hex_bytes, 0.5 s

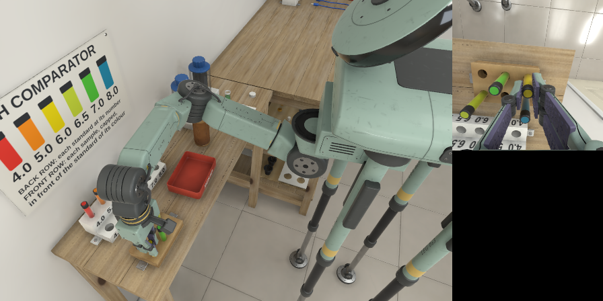R -191 688 332, 1 100 0, -31 1 -95, 14. Base. Camera 767, -1 73 68, 100 1 0

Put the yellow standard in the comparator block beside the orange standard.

8017FF74E800800800FFF800800800
